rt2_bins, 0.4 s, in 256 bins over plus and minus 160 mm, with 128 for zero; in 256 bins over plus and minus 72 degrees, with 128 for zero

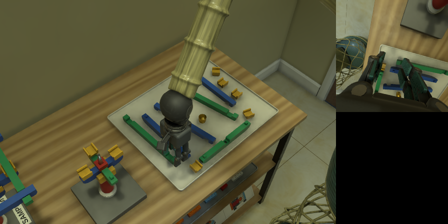R 622 37 152, 1 0 -100, 87 -50 0, 46. Base. Camera 420 650 1147, 22 -59 -78, -94 -34 0

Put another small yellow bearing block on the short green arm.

0 93 101 92 128 128 128 151 128 128 128
